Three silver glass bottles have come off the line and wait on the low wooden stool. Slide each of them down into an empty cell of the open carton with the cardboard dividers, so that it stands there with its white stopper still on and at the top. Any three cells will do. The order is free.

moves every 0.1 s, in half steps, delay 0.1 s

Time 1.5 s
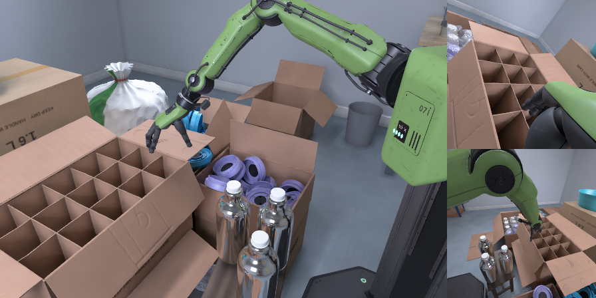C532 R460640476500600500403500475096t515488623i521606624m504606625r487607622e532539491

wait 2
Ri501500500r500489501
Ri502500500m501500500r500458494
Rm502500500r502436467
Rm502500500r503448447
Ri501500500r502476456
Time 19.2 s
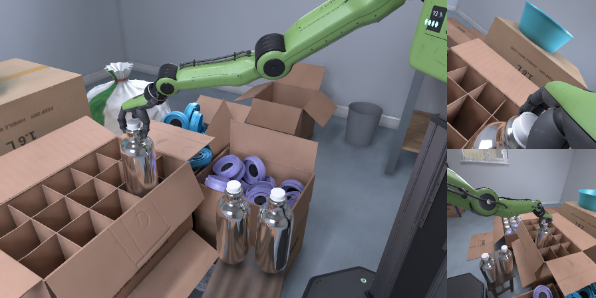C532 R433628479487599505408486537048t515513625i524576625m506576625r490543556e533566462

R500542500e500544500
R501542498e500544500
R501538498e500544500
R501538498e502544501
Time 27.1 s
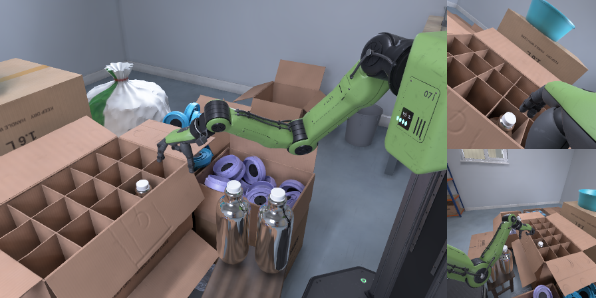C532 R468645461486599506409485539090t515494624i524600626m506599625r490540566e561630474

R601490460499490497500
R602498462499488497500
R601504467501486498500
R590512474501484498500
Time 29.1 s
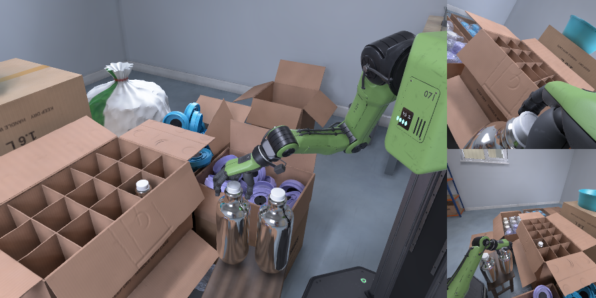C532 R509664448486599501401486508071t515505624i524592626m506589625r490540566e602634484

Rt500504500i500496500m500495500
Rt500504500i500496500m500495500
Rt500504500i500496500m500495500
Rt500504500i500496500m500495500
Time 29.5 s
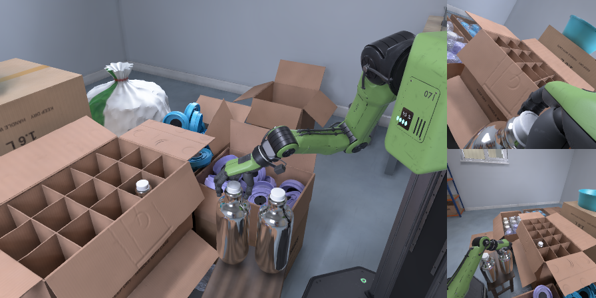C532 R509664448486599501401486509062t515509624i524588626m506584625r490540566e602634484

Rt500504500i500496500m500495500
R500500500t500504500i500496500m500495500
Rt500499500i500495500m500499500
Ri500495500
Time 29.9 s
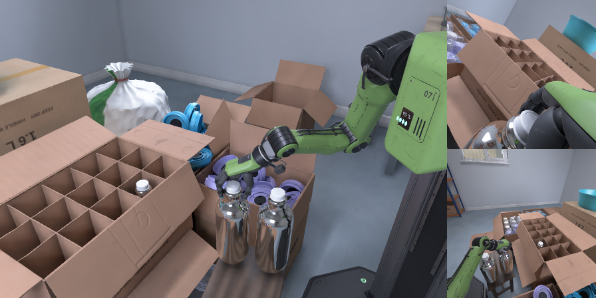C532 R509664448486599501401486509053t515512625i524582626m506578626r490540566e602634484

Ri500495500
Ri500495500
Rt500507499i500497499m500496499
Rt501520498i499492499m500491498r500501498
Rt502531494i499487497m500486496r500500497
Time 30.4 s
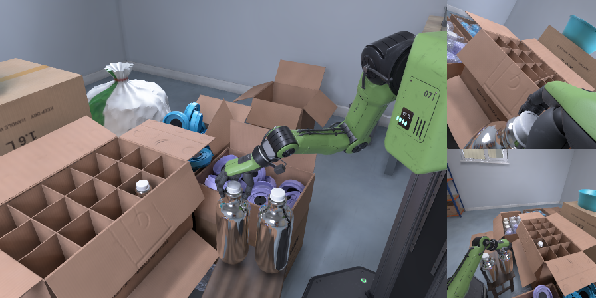C532 R509664448486599501401486509050t515512624i524577625m506577625r490540566e602634484

Rt502533493i498485497m500485496
Rt502533492i498483496m499483495r500500497
R498496499r500500497
R496484500500502500500
R488468500500506500500r500500497
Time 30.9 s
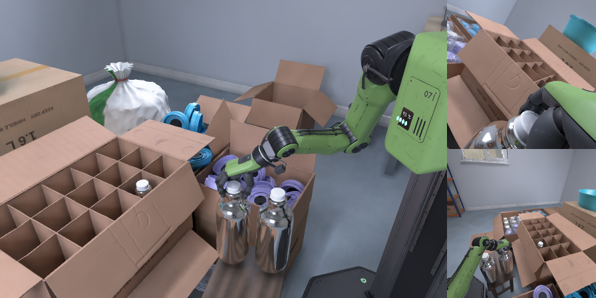C532 R509664448487599501401487509048t515513624i524576625m506576625r490540562e602634483

R479450499499510502500
R472434496499512502500
R460420496500516500500r500501497
R447412498500518500500
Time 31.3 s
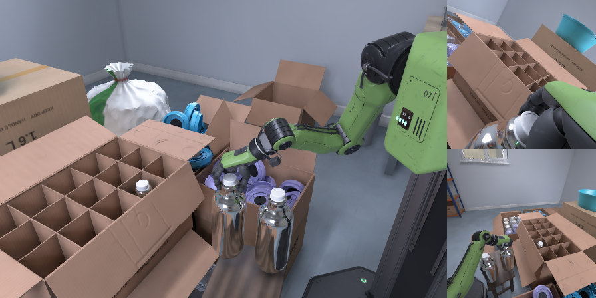C532 R505655448486599502402486515048t515513624i523576625m505576625r490540559e595635482

R439412499500516500500
R434414503500514500500r500501499
R432416507500512500500
R431418509500512500500
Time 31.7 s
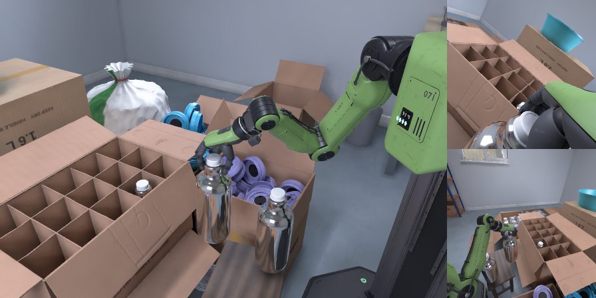C532 R493637448487599504405486527048t515513624i523576625m505576625r490541556e573635474

R431420511500510500500t502533492r500501499
R431420516500510500500
R431420520502508501500
R432420526502508501500
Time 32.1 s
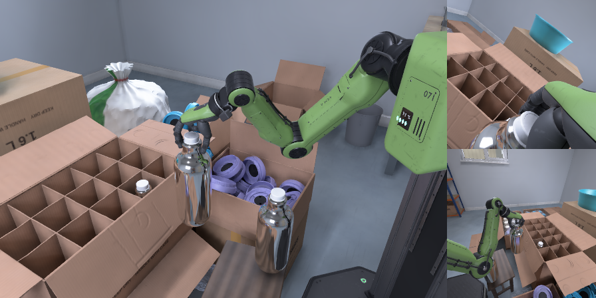C532 R478621450488599504407487535048t515513624i523576625m505576625r490543555e552628467

R438420532502510501500
R441422541501510503500
R445428553501514503500
R449438567500518500500
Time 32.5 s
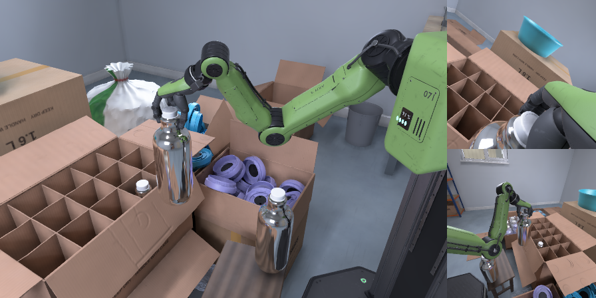C532 R464605456488599506410487541048t515513624i523576625m505576625r490543555e536615465

R456456581500520500500
R463472593501524503500
R471488600501526503500
R476500603502524501500
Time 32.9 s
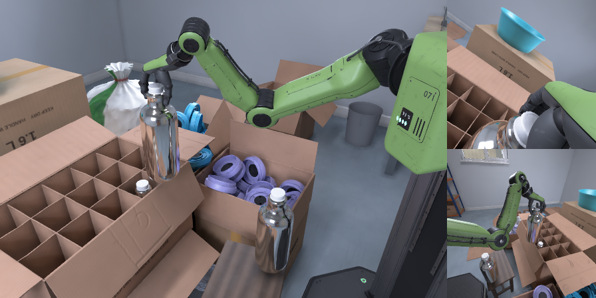C532 R454595472489599507417487554048t515513624i523576625m505576625r490543555e529603471

R482508600502524501500
R485512595502522501500
R489510581502518501500
R495508565502514501500
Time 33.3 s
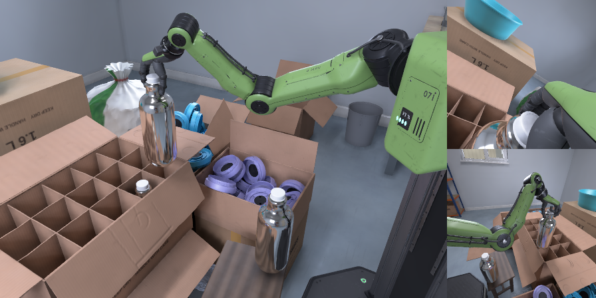C532 R449597493491599509427487567048t515513624i523576625m505576625r490543555e530597479

R499506547502510501500
R500504531502508501500
R500500514
hold
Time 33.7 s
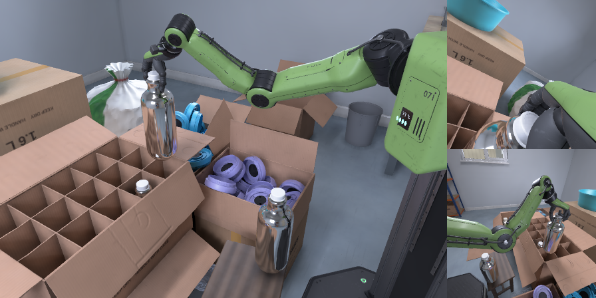C532 R447599504491599510433487573048t515513624i523576625m505576625r490543555e530595483

hold
hold
hold
hold
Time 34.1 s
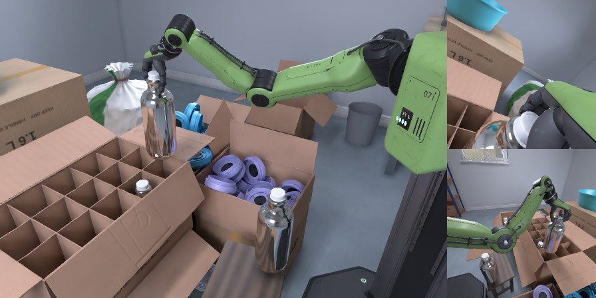C532 R447599505491599510433486573048t515513624i523576625m505576625r490543555e531595483

hold
hold
R501512498
R501530498500502500500
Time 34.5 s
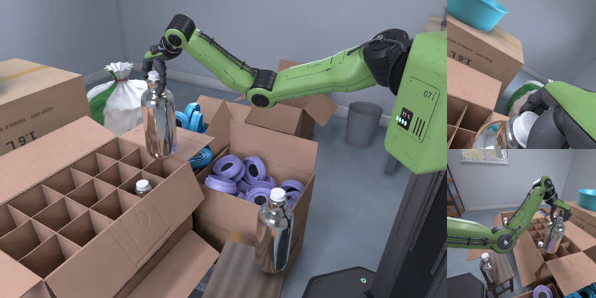C532 R447599505491599510433486573048t515513624i523576625m505576625r490543555e531595483

R501550498500504500500
R500562500
R500572500
R501580498
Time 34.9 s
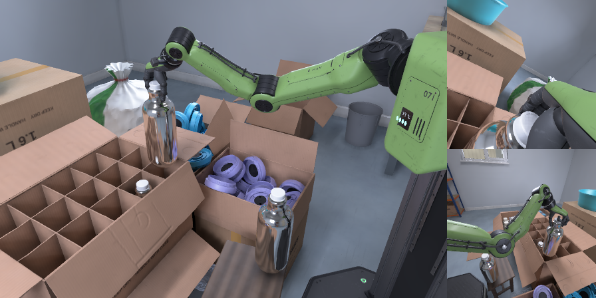C532 R447609505491599510434486574048t515513624i523576625m505576625r490543555e534600483

R501584498
R500584500499498502500
R500584500499496502500t501533492i499484497m501484495
R501586498500494500500
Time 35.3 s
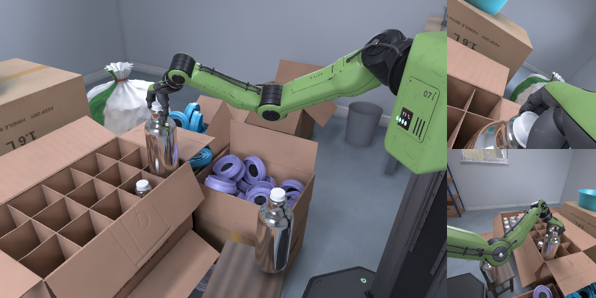C532 R447627505491599510434486574048t515513624i523576625m505576625r490543555e539607483

R501584498500492500500
R501584498500490500500
R501584498501490503500
R501584498499488502500
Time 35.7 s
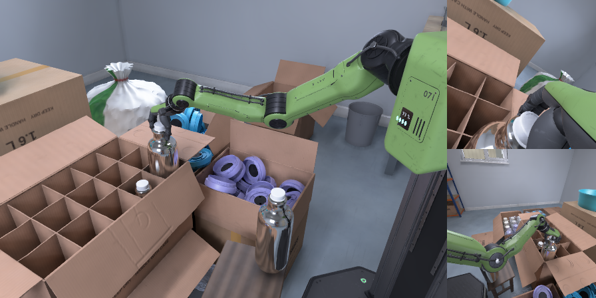C532 R447646505491599510430486570048t514513624i524576625m507576625r490543555e543613482

R501584498500488500500
R500582500500486500500
R500584500500486500500
R501584498500486500500
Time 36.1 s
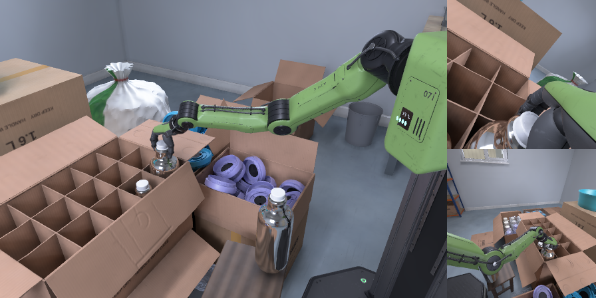C532 R447665505490599509424486564048t514513624i524576625m507576625r490543555e545617480

R501578498499486502500t503533492m499484495
R501570498501486503500
R500552500502490501500
R500536500500494500500
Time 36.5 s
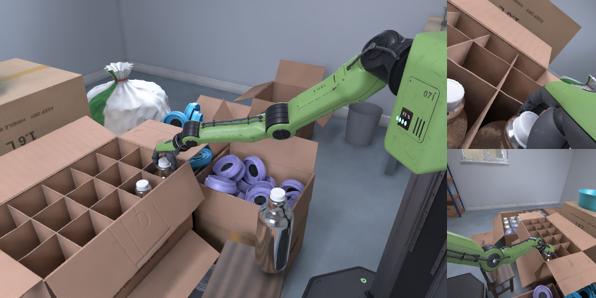C532 R447682505489599508418486556048t514513624i524576625m507576625r490543555e543618475

R498520499500496500500
R500512500t504533492
hold
R504504500500500500500
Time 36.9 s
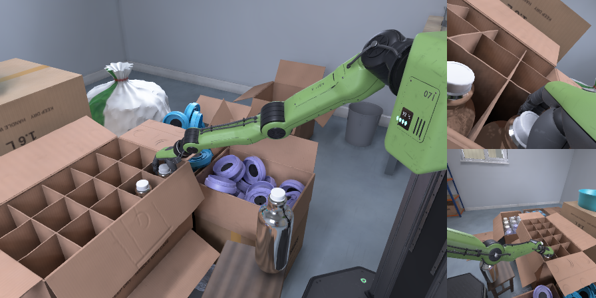C532 R447688504488599507416486553048t514513624i524576625m507576625r490543555e539615473

hold
hold
R503504502
R503508502
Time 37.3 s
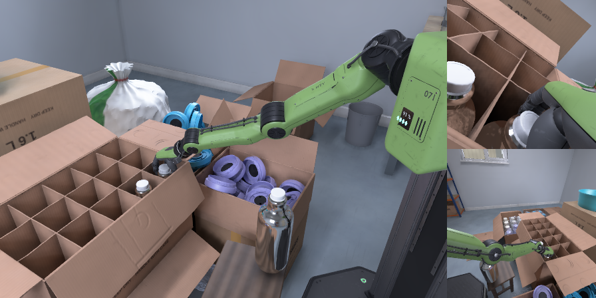C532 R447688504488599507416486553048t515513624i524576625m507576625r490543555e540615473

R503510502e502506501
R504510500e504510500
Re504508500
hold
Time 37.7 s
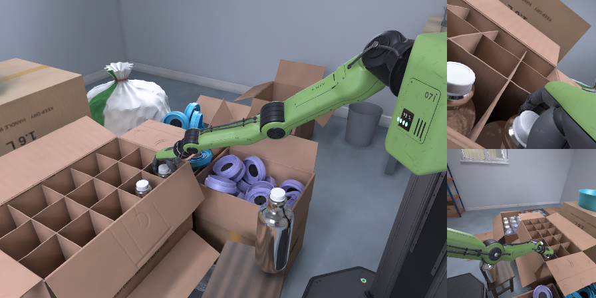C532 R447688504488599507416486553048t515513624i524576625m507576625r490543555e539616472

hold
R500500500
Rt505533492i497483497
hold
hold
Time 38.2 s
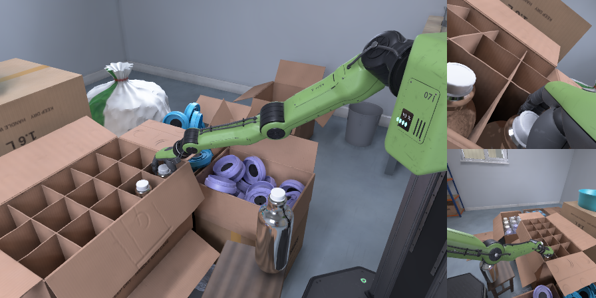C532 R446688504488599507416486553048t515513624i524576625m507576625r490543555e539616472

hold
hold
R500498500
Rt501533492
hold
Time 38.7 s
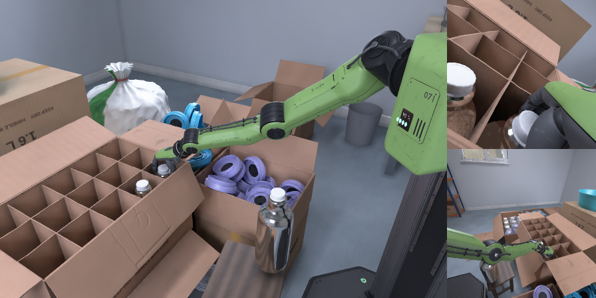C532 R446688504489599507416486553048t517513624i523576626m506576625r490543555e539616473

hold
hold
R500498500
hold
hold
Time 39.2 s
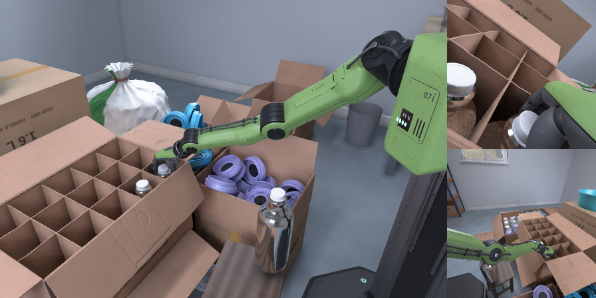C532 R446688504489599507416486553048t517513624i523576626m506576625r490543555e540616473

hold
R500500500t500522496i499489498m500490497
Rt500505500i500497500m500497500
Rt500499500i500501500m500501500
Rt500498500i500503500m500502500
Rt501498500i500504500m500504500
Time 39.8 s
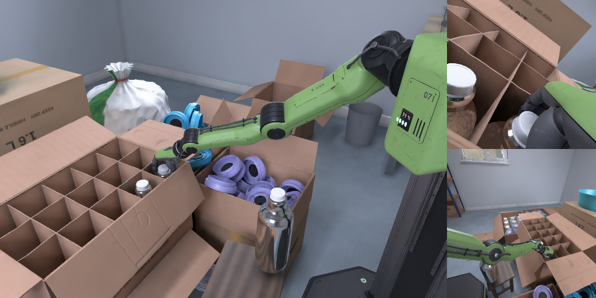C532 R446688504488599507416486553051t516511625i524577626m506576625r490543555e539616473

Rt500496500i500505500m500505500r500500501
Rt500497500m500506500r500499505
Rt499500500m500503500r500498508
Rt499502500r500498508
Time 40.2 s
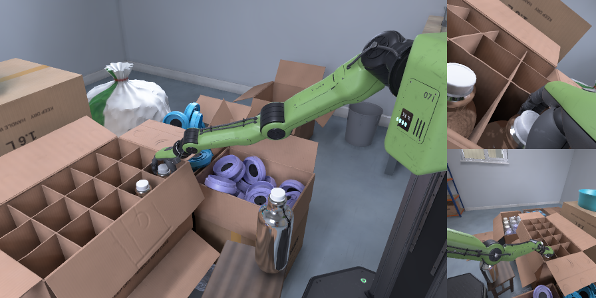C532 R446688504488599507416486553060t516508625i524583626m506582625r490542558e540616473

Rm500501500r500500503
Rt499502500m500502500r500500503
Rr500500504
Rr500499503
hold
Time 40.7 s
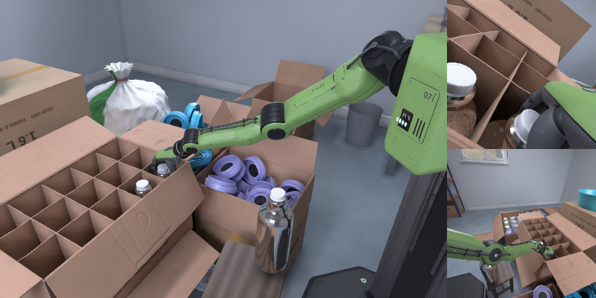C532 R446688504488599507416486553058t515510625i524583626m506583625r490541564e540616473

hold
R500494500e498492499
R500480500e498478499
R498462499e498462499
R500450500e502458501
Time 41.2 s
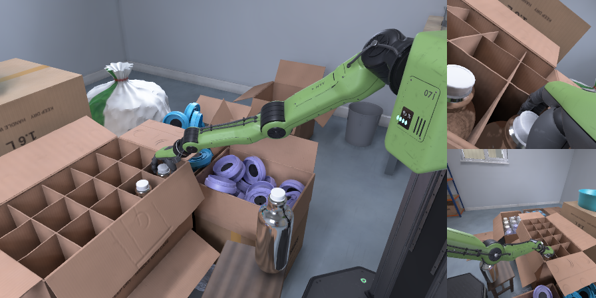C532 R446686504488599507416486553058t515510625i524583626m506583625r490540567e540614473

R501442498e507460504
R503446499m500499500e507460504
R502452501e500454500
R500456500e497452498
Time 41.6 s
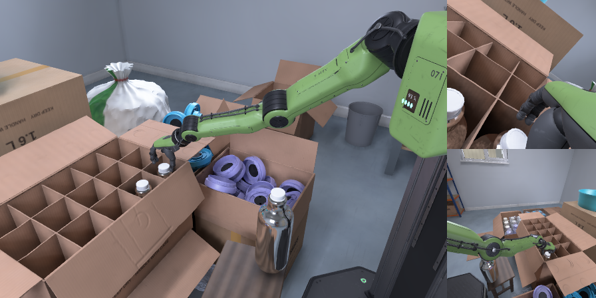C532 R446674504488599508416486553058t515510625i524583626m506584625r490540567e541605473

R498462499e493450496
R500476500e492460495
hold
hold
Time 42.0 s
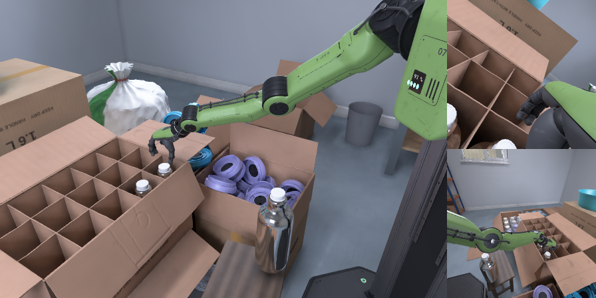C532 R446667504488599507416486553058t515510625i524583626m506583625r490540567e540595473

hold
hold
hold
R501492494t500492500i500508500m500508500
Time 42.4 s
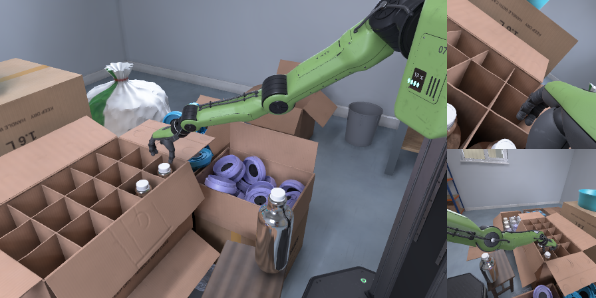C532 R446667504488599507416486553058t515510625i524583626m506583625r490540567e539595473

R504486490t500484500i500516500m500516500
R508480484500502500500
R514476478
R523470467
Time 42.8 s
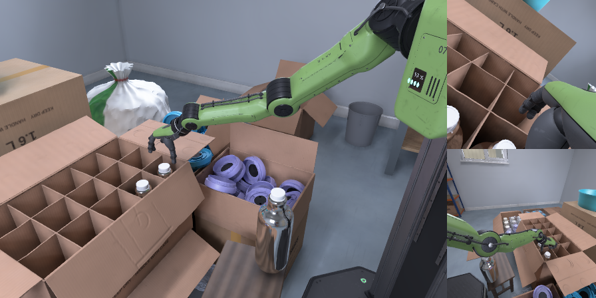C532 R448664502488599507417486553088t515495625i524598626m506598625r490540567e543598474

R530468460
R538466451
R546466446500498500500
R553468441500496500500
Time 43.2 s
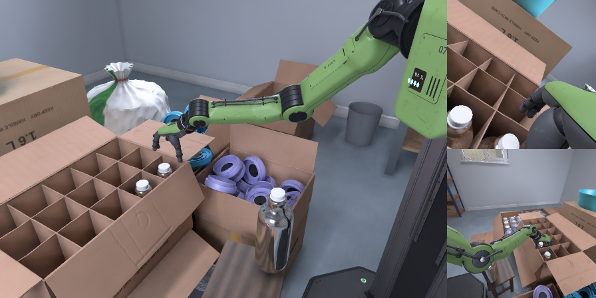C532 R455657493488599507417486553090t515494625i524599626m506599625r490540566e554604478

R559468436500494500500
R566468433501490498500
R572468430501488498500
R577472430498486499500
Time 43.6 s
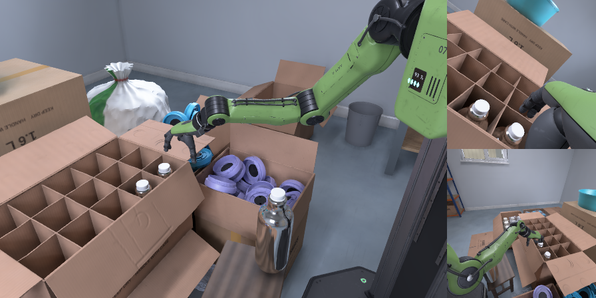C532 R468649481488599507414486548090t515494625i524599626m506599625r490540566e566609482

R579474431498484499500
R582478433498482499500
R586482434498480499500
R588488435498476499500
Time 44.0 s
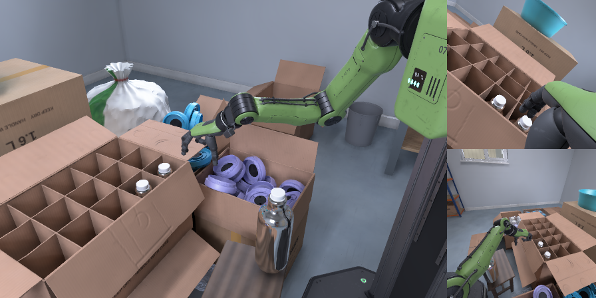C532 R485643467487599506409486538090t515494625i524599626m506599625r490540566e580611486

R590492439501474498500
R591496441501470498500
R593500443500468500500
R596504445498468499500
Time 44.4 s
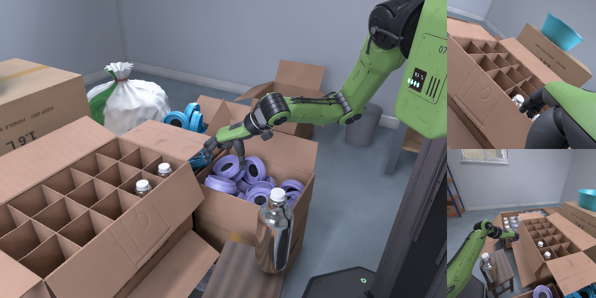C532 R504641455486599503403486519090t515494625i524599626m506599625r490540566e595611488

R597506447498466499500
R597510450498466499500
R597516455498466499500
R587520463500470500500
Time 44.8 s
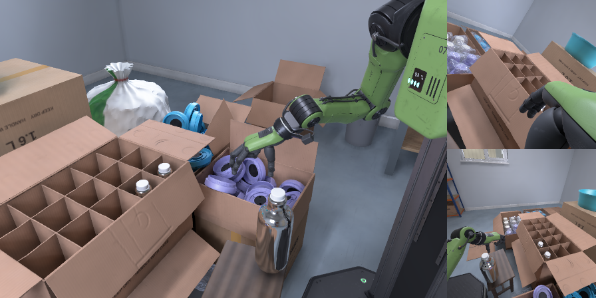C532 R525642445486599500401486495090t515494625i524599626m506599625r490540566e613608490

R575522471500476500500
R558520480498484499500
R543516484498490499500
R524508492500494500500
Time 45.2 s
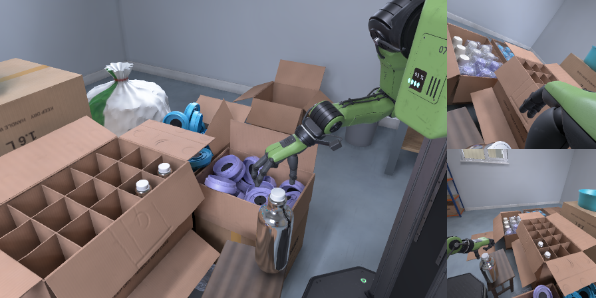C532 R538646440486599497403486480090t515494625i524599626m506599625r490540566e629604488

hold
hold
hold
hold
